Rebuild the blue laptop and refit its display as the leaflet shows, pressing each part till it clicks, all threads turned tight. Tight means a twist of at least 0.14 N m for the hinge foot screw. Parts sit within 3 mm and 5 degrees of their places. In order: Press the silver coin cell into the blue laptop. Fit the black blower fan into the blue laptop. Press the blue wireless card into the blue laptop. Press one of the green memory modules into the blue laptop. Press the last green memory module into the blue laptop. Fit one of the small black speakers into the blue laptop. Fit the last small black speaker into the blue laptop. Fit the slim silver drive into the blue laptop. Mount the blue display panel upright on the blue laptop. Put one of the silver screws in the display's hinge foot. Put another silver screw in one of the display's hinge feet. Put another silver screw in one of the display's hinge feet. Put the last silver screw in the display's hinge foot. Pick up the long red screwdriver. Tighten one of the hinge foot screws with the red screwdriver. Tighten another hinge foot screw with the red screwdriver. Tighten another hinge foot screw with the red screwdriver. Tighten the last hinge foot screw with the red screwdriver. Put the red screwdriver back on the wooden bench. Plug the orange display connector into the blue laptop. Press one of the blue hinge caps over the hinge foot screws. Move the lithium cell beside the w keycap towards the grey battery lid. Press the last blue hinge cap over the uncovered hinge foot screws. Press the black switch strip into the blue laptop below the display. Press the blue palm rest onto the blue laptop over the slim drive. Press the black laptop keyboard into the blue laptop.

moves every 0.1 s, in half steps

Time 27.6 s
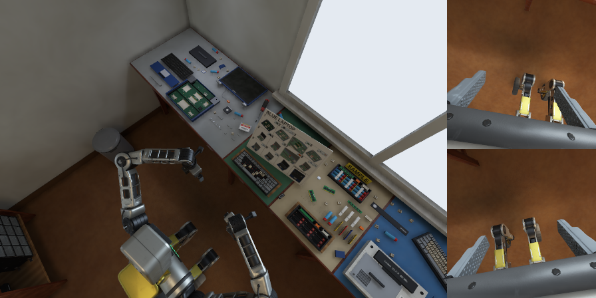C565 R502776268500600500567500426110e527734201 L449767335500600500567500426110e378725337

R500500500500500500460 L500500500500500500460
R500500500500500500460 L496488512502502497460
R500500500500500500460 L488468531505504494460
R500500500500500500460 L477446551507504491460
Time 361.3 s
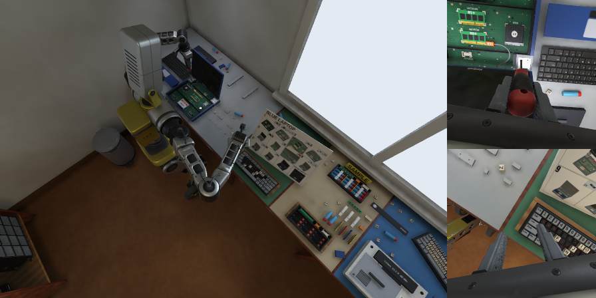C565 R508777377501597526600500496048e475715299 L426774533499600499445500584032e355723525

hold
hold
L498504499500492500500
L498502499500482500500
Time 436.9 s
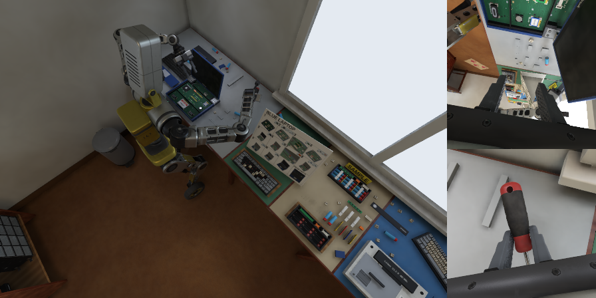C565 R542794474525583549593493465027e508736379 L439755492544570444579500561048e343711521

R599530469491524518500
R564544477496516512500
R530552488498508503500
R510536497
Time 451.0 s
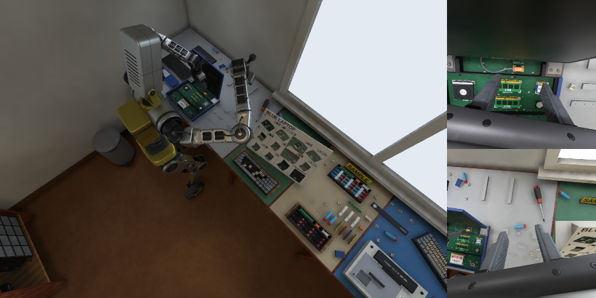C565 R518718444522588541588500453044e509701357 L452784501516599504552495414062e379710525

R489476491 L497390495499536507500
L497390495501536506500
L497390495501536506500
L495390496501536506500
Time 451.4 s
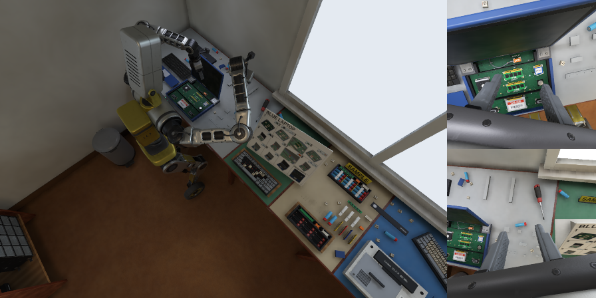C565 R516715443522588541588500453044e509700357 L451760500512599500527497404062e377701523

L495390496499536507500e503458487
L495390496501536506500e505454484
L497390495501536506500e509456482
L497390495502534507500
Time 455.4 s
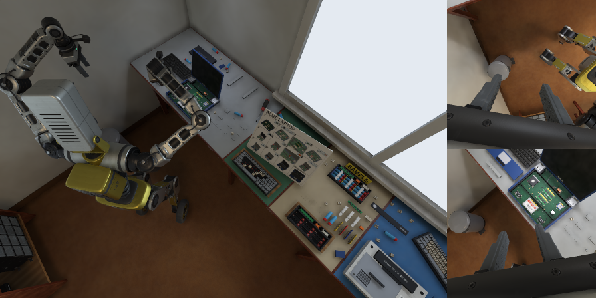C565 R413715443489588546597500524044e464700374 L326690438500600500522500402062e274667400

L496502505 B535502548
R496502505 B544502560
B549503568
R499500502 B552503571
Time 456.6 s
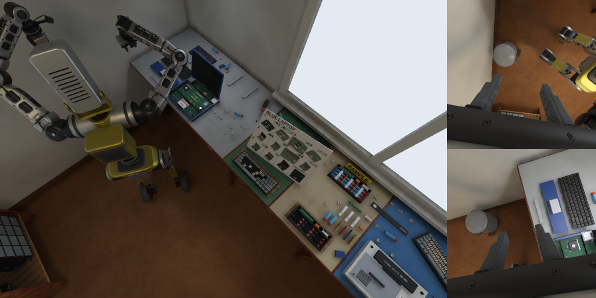C565 R356715506471589536578500563044e432700466 L280690464500600500562500421062e249667407

hold
hold
hold
hold
hold
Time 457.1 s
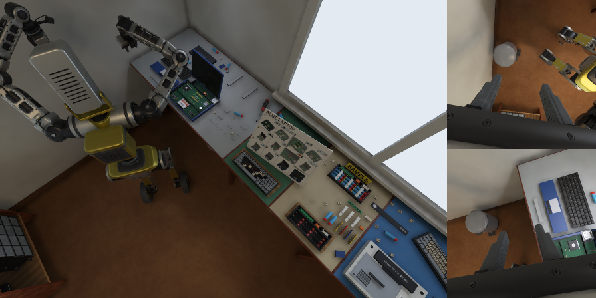C565 R356715506471588536578500563044e433700465 L280690464500600500561500421062e250667407

B502500498
B509500492
B519500483
B531499474
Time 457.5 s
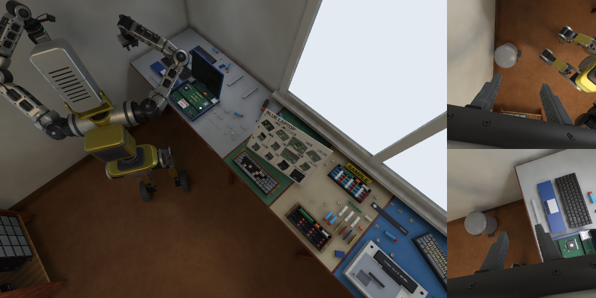C565 R358715509472588537579500561044e434700466 L281690469500600500560500420062e249667413

L501502506 B541499465
R503502502 B549498457
B556498451
B562497447
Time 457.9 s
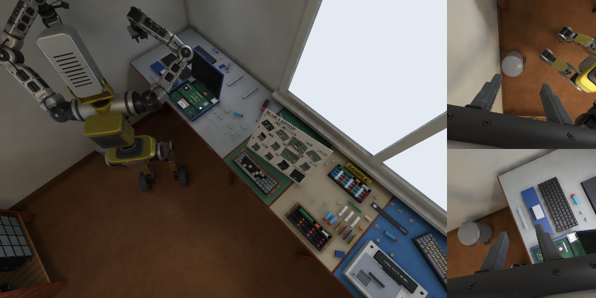C565 R371715526476588540586500551044e441700475 L289690496500600500549500413062e251667444

L502502504 B566496443
B567496441
B567496441
B565497442
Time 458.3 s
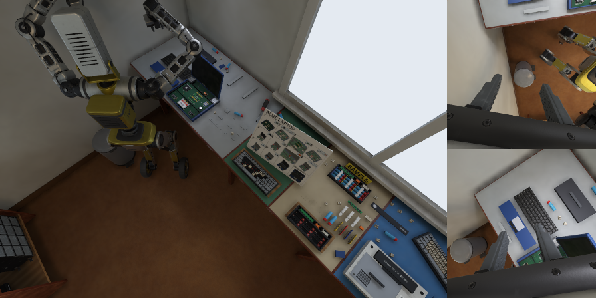C565 R392715548484588544594500535044e452700485 L306690533500600500534500406062e260667489

B562497445
B557497450
L500498497 B550497456
B542498463
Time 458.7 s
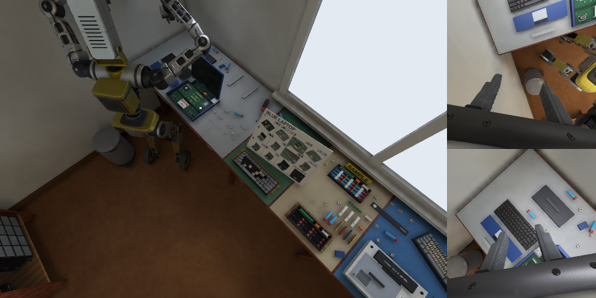C565 R413715564490588546598500521044e463700493 L327690563500600499519499402062e274667525

B533499472
R498498499 B522500481
B511500490
R497498498 L497498495 B503500495
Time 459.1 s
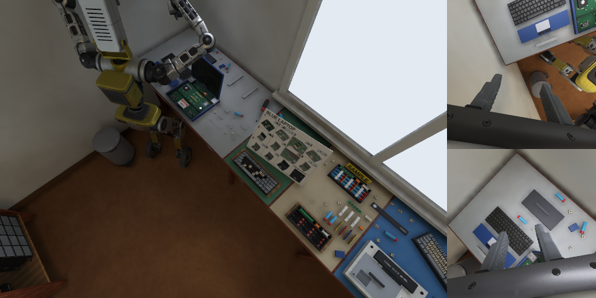C565 R423715570493589546599500514044e467700495 L336690573500600499513499401062e281667539

R500498497 L500498497 B500500500
hold
hold
hold
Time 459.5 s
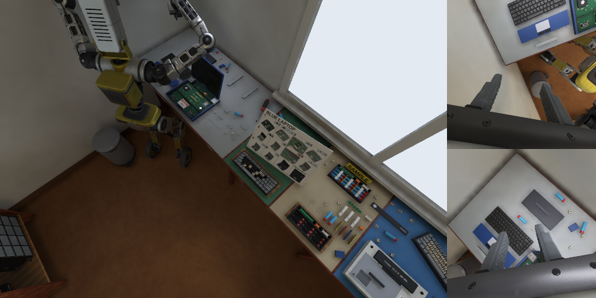C565 R423715570493588546599500514044e467700495 L336690573500600500513500401062e280667539

hold
hold
hold
hold
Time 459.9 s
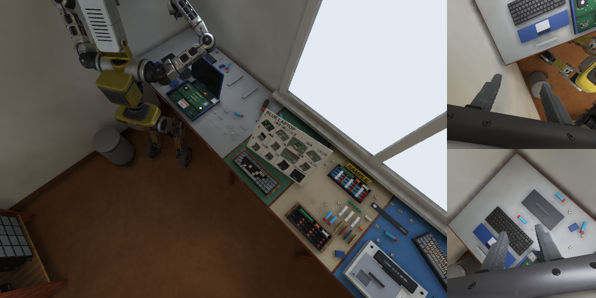C565 R423715570493588546599500514044e467700495 L336690573500600500513500401062e281667539

hold
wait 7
B500500503
B500500507
B500500509
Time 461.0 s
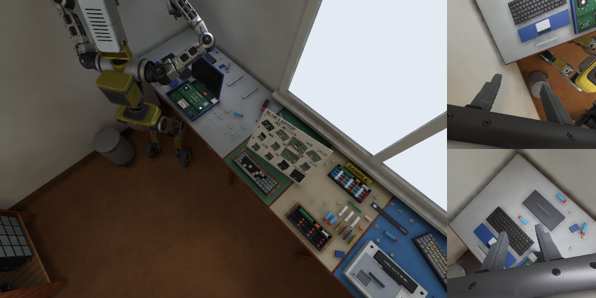C565 R421715570493588546599500516044e467700497 L334690573500600500514500401062e280667538

B500500508
R500502500 L502502501 B500500498
R502510501e501510498 L503510502e502510501
R506524499e502524497 L504524501e503524500
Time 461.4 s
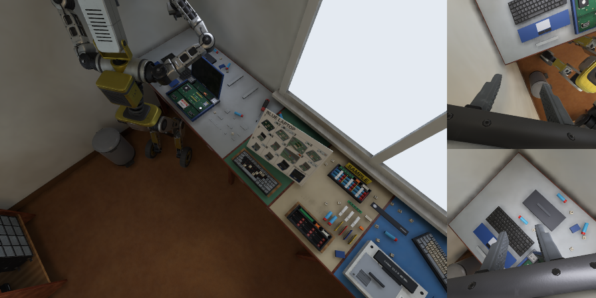C565 R422716570493588546599500516044e467701497 L335691573500600500514500401062e280668538

R501538498e501538498 L500538500e500538500
R498550503e502546501 L497550500e494544501
R498552503e502548501 L497552500e493546502
R500546500e500544500 L500546500e497544500
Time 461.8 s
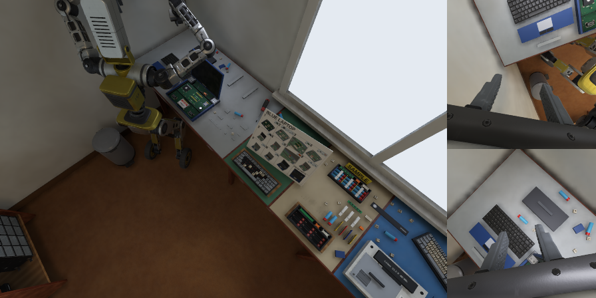C565 R421727571493588546599500516044e467710497 L334702573500600500514500401062e279676539

R501542498e500542500 L500542500e500542500
R500540500e500540500 L500538500e501540498
R500540500e500540500 L500538500e501540498
R500542500e500542500 L500542500e500542500
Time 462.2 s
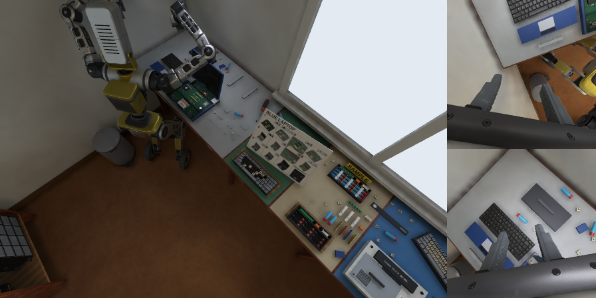C565 R421736570493588546599500516044e467719497 L334710573500600500514500401062e279685538

R500542500e500542500 L500542500e500542500
R500534500e499538502 L500534500e503540500
R500520500e496526502 L500520500e507528498
R500506500
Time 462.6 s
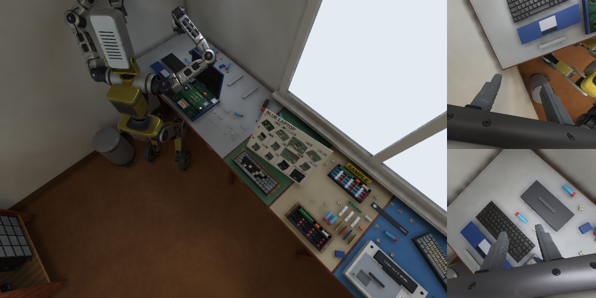C565 R421742570493588546599500516044e467727497 L334717573500600500514500401062e279693538

hold
hold
hold
hold
B500500498
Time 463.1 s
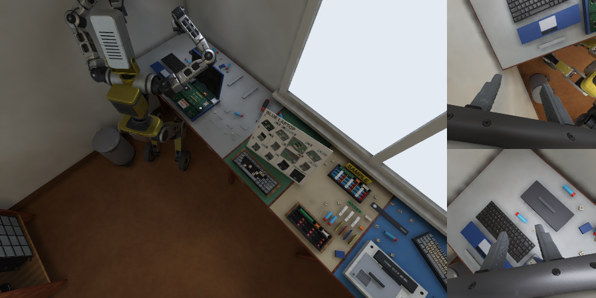C565 R421742570493588546599500516044e467727497 L334716573500600500514500401062e280693538

B500500492
B500500484
B500500474
R503500500 L503500500 B500500465
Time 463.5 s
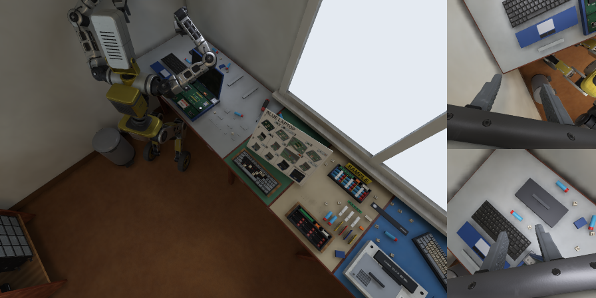C565 R426742567495588546599500511044e468727492 L339717573500600500510500400062e283693541

B500500457
R501500498 B500500450
B500500444
B500500437
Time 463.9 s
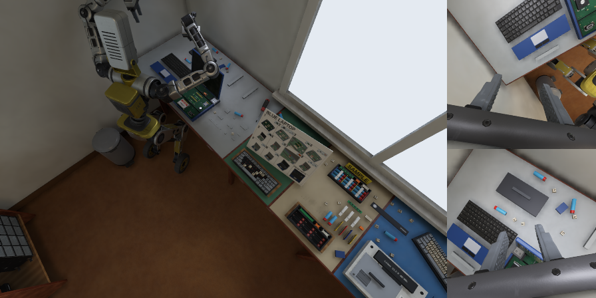C565 R443742552503588547600500494044e472727474 L358717573500600500493500400062e295693550

R501500498 B500500431
B500500426
L501500498 B500500423
B500500420
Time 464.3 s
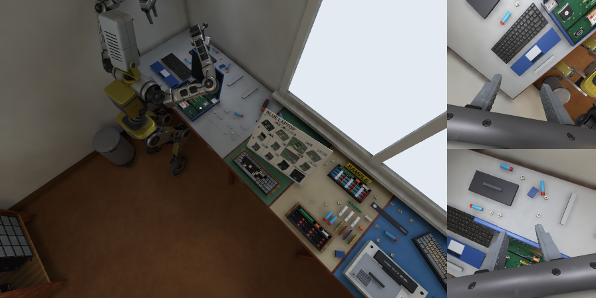C565 R461742529513588545596500472044e471727447 L383717568500600500471500404062e316693559

B500500418
B500500417
B500500417
B500500418
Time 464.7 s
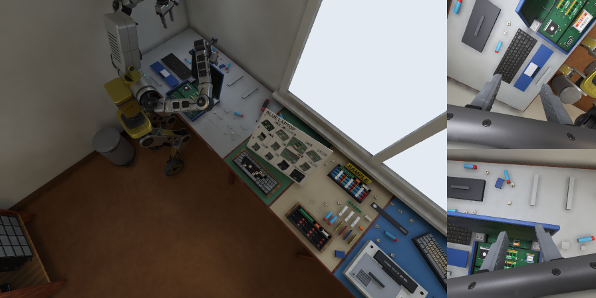C565 R474742499524588540586500450044e464727417 L408717556500600500448500415062e341693564

B500500420
B500500422
B500500426
B500500431
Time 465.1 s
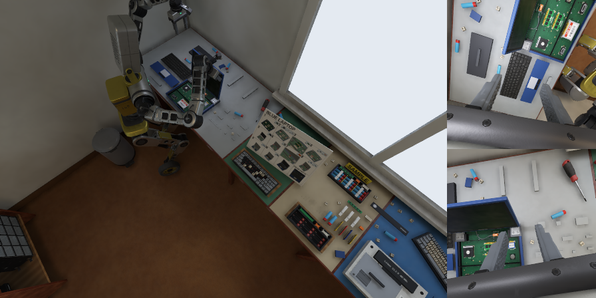C565 R479742470532588534573500431044e450727391 L428717540500600500430500429062e364693563

B500500437
B500500443
B500500450
B500500458
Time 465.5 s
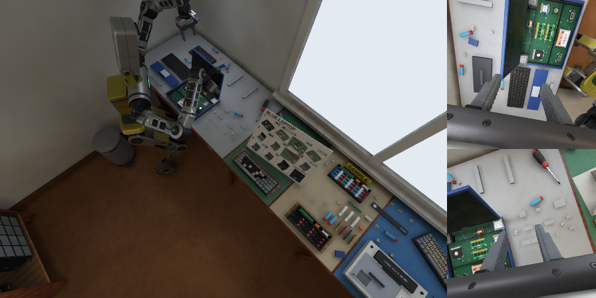C565 R478742448537588528560500420044e436727375 L440717526500600500419500441062e382693559

R500500503 L499500502 B500500466
B500500474
L500500503 B500500482
R500500503 L500500503 B500500491
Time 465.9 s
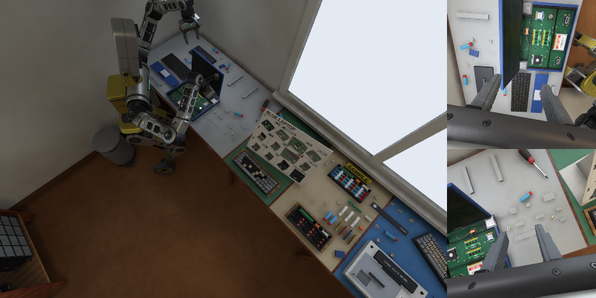C565 R477742440539588526555500416044e429727368 L444716520500600500415500447062e390693556

hold
hold
hold
hold
L513520518498500499500
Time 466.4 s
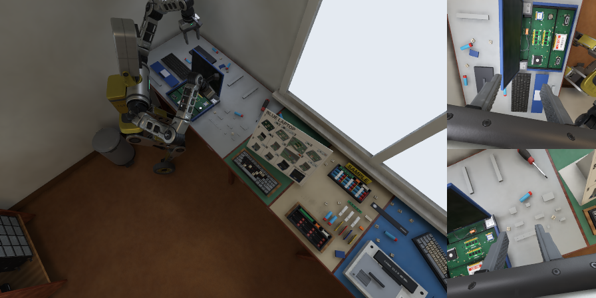C565 R477742440539588525555500416044e429727368 L444717520500600500415500447062e390694556

L530542539497502498500
L545560556496502499500
L550570563495502496500
L552574567495502496500e508540535
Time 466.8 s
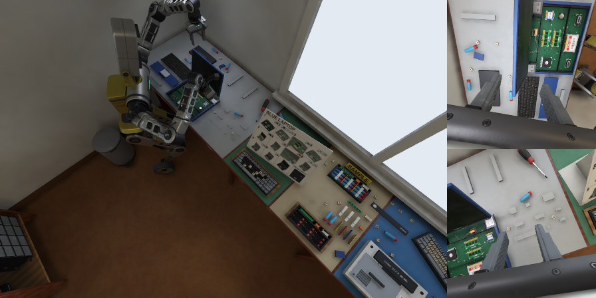C565 R477742440539588525555500416044e429727368 L452728531502600497415500448062e392701563

L552576567495504496500e509538527
L551578564495502496500e511540524
L548582561495502496500e513544526
L545586556495502496500e513546523
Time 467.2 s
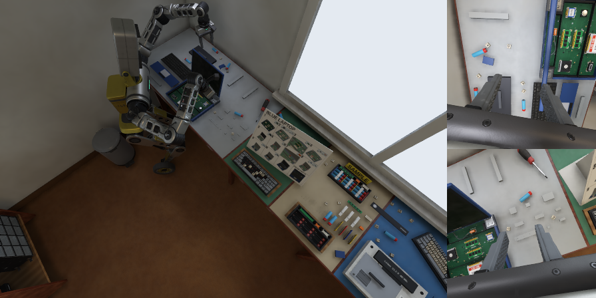C565 R477742440539588525555500416044e429727368 L462743543503600493414500449062e394710569

L540592550495504496500e512546520
L537596547495502496500e511546519
L535596543495502496500e512544514
L535598543495502496500
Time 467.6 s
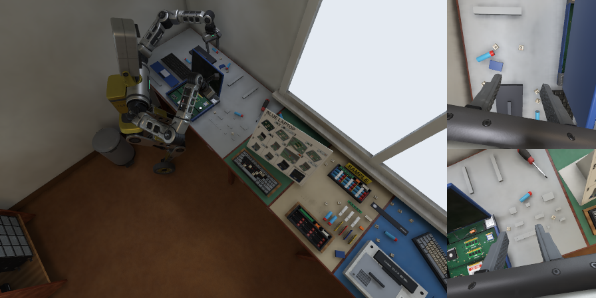C565 R477741440539588525555500416044e429727368 L470763554505599489413500451062e397720572

L535598543495502496500
L535598543494502495500
L533596542494502495500
L532592541495504496500e530548488
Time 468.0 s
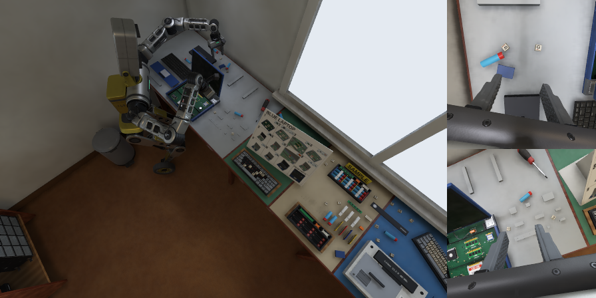C565 R477742440539588525555500416044e429727368 L478786564508598484412500453062e401731573

L531586538497502498500e532546479
L525568530497502498500e529542480
L517548521
L510524510498500499500
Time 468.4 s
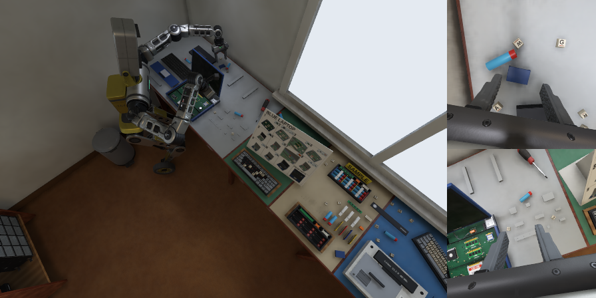C565 R477741440539588525555500416044e429727368 L483801571509598482411500455062e407740569

hold
hold
hold
L500500500
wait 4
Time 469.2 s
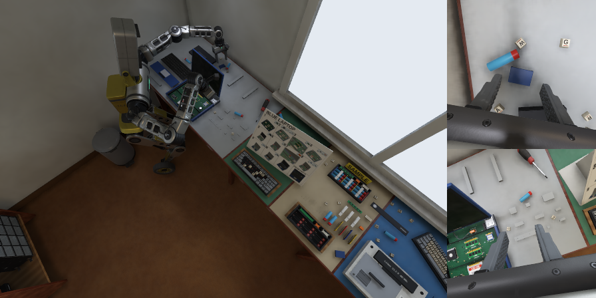C565 R477742440539588525555500416044e429727368 L484802571509598482411500454062e408741568

L498524499
L498546499
L500554500
L502544501
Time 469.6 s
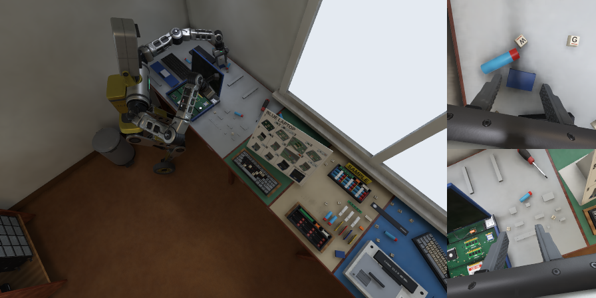C565 R477742440539588525555500416044e429727368 L484811571509598481411500454062e408745568

L500532500
L500522500
hold
L500504500
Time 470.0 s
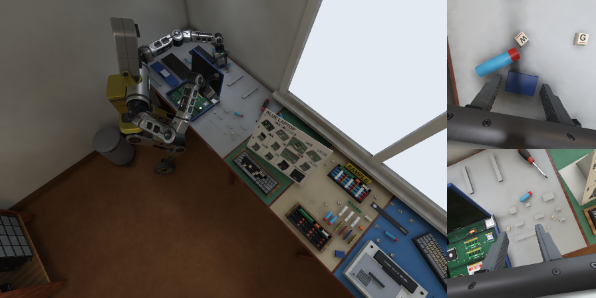C565 R477742440539588525555500416044e429727368 L484815571509598481411500454062e409748568

hold
L500500500500500500460
L500500500500500500460
L500500500500500500460
L500500500500500500490
L500500500500500500490
L500500500500500500490
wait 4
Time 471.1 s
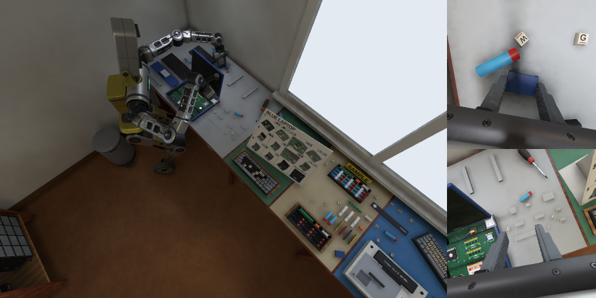C565 R477742440539588525555500416044e429727368 L484815571509598481411500454046e409748568

L500482500
L500460500
L497436500e491460508
L493420499500498500500
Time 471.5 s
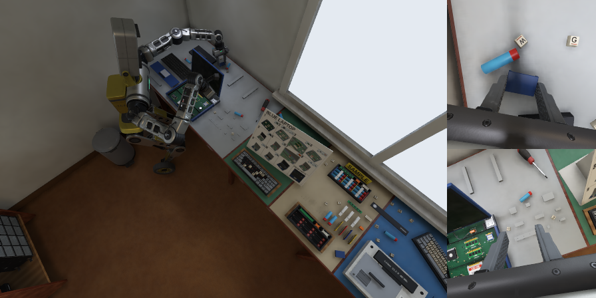C565 R477742440539588525555500416044e429727368 L484810571509598482411500454046e408743569

L478408495500488500500
L463404496500478500500
L451402494500470500500
L445402492499468502500e434448537
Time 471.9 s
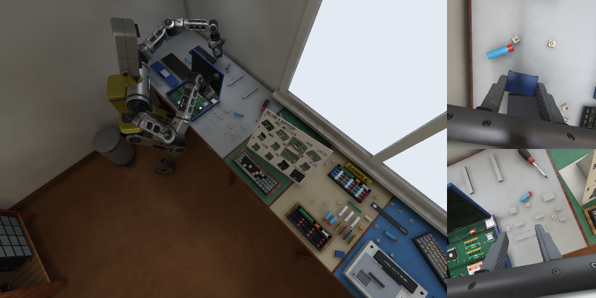C565 R477742440539588525555500416044e429727368 L477787570513598484419501442046e397732577

L441402491499466502500e435448530
L439402493499466502500e437456524
L439402493499466502500e444464519
L442402492499466502500e448468514
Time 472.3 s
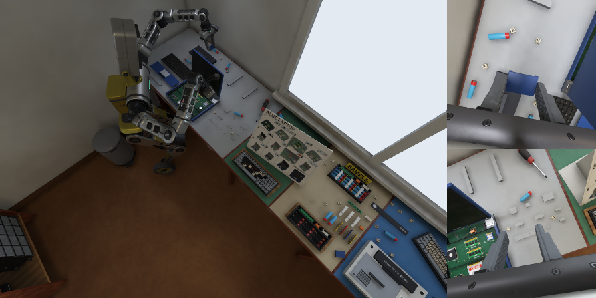C565 R477742440539588525555500416044e429727368 L465769569516598486433500426046e384723582

L442400492500466500500
L441402491500466500500
L437406486500466503500
L436412474500464503500
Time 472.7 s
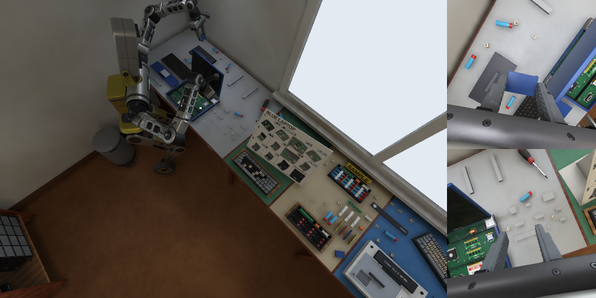C565 R477742440539588525555500416044e429727368 L451745566519598491457500410046e374717584

L433430452500462500500e464472497
L432450431500462500500e465474495
L435472415499464502500e475476493
L440490406499464502500e483476492
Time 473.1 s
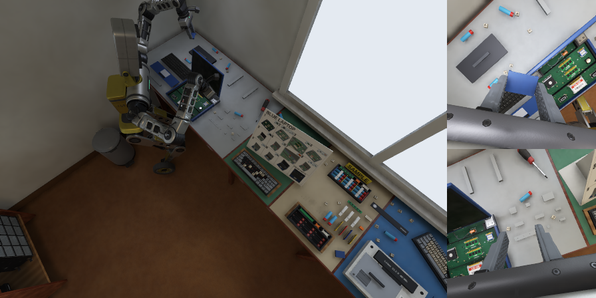C565 R477742440539588525555500416044e429727368 L438734555521598497480501402046e367712583

L442514405499462502500e489478491
L447536412497458500500
L463570437497458500500
L479596463499460502500
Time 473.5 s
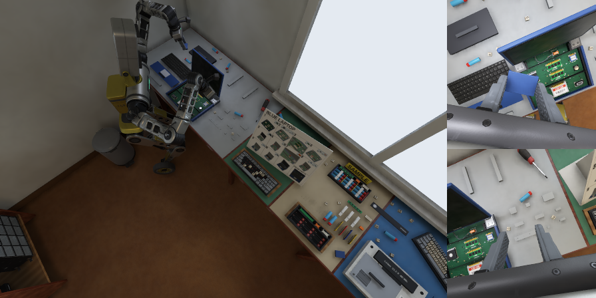C565 R477742440539588525555500416044e429727368 L426741535521598504513501401046e365709582

L491614485499462502500e505518509
L498616496497464500500
L499616502497466500500
L499616502500468500500
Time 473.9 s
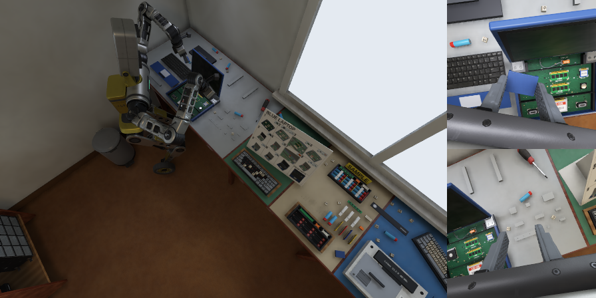C565 R477742440539588525555500416044e429727368 L425766534519598508539500408046e368714584

L499616502500468500500
L499614502500466500500e539544508
L499610502498466499500e542550505
L500604500498470499500e540552504
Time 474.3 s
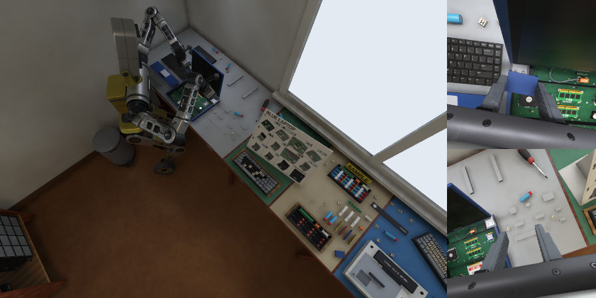C565 R477742440539588525555500416044e429727368 L425790534516598513561500421046e376722586

L500586500500484500500e532546502
L500564500501494498500e522536502
L500534500
L500512500
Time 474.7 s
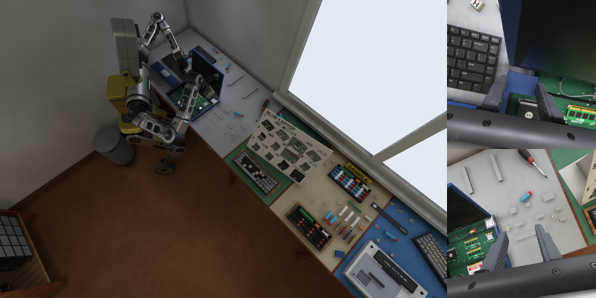C565 R477742440539588525555500416044e429727368 L424805534516598514567500426046e381730586

hold
hold
L500510503499500502500
L499520504e500518503
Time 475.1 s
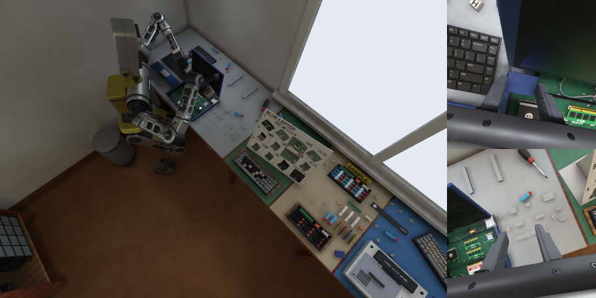C565 R477742440539588525555500416044e429727368 L425806534515598514567500425046e381730586

L500522503e502524504
L500520500e503518502
L500518500e504512501
L500516500
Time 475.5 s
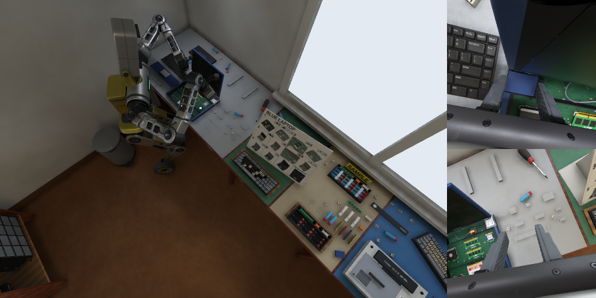C565 R477742440539588525555500416044e429727368 L425810535515598514567500425046e382734586

L498516499
L498524499
L498530499
L498534499
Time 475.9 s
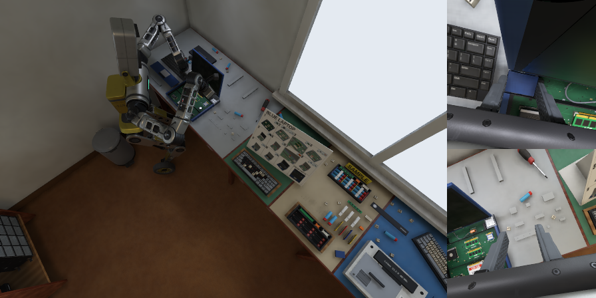C565 R477741440539588525555500416044e429727368 L425810535517598514567499425046e382734587

L498536499
hold
hold
L498526499
L499516502
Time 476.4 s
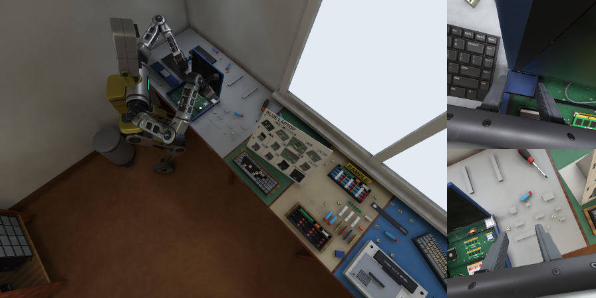C565 R477742440539588525554500416044e429727368 L425810535517598514567499425046e382735587

L499504502
L499496502
L499494502
hold
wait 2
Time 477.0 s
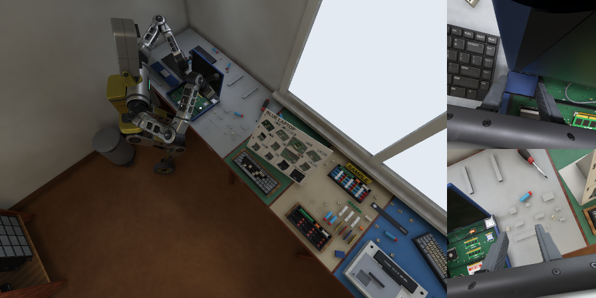C565 R477741440539588525554500416044e429727368 L425810535516598513567499425046e381735587

L500496503500500503510
L500496503500500503507
hold
L500500500
